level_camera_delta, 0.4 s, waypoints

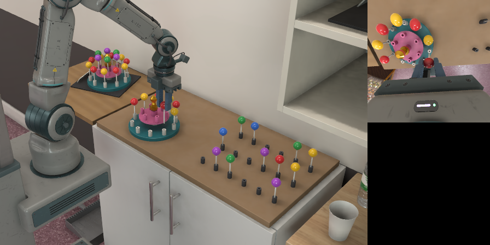R -57 822 1420, -2 100 2, 73 3 -68, 26. Base. Camera 976, 1 53 85, 100 -1 0

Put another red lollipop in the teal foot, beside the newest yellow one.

R501505499500500500495
